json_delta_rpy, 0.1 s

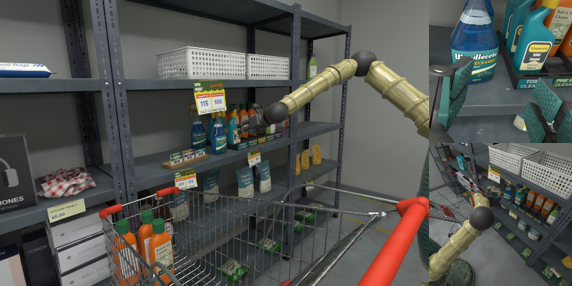R 878 -117 523, 85 -34 -39, -42 -90 -11, 67. Base. Camera 267 930 709, 60 -77 -21, -79 -61 -4

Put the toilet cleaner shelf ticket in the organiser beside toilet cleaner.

{"arm": {"position": {"x": 13.0, "y": 21.1, "z": -14.4}, "rotation": {"roll": -0.6, "pitch": 1.9, "yaw": 3.9}, "grip": 0.62}}
